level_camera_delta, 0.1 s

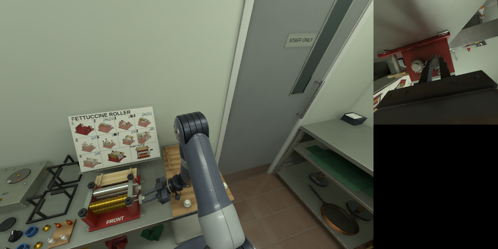R -202 676 318, -91 34 -24, 26 1 -97, 20. Base. Camera 749, 0 59 81, 100 0 0

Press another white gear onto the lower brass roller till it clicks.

R495500499501500501490 B500500500
